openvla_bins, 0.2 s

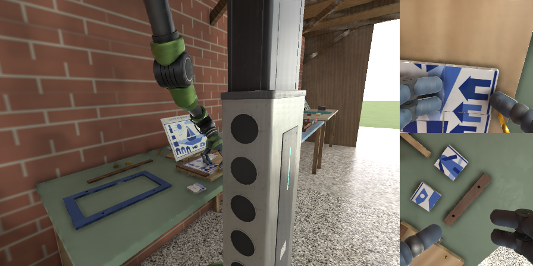R 268 -55 1177, 4 98 20, 100 -5 6, 48, tips 0 -33 130, 12 32 131, -12 32 131. L 72 160 862, 3 98 21, 75 11 -65, 48, tips 0 32 129, 12 -32 131, -12 -33 131. Base. Camera 358, -3 -98 -21

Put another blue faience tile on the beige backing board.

128 128 128 128 128 128 98 128 128 128 128 128 128 128 128 128 128 119 126 129 127 127 103 128 128 128 128 128 128 128 128 128 128 128 128
